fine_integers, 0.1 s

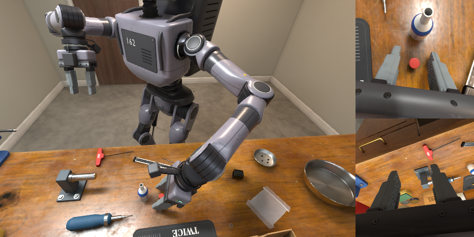R 454 80 206, 27 23 -94, -59 81 2, 50. L 484 452 20, 31 -43 -85, -82 -57 -1, 46. Camera 625 624 497, -59 -48 -65, -64 77 2
45407,8031,20572,-8597,26659,1902,5042,48433,45233,1952,24811,-13023,7202,4552

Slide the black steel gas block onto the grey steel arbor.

45410,8020,20574,-8598,26658,1901,5042,48337,45340,3352,24808,-13020,7209,4552
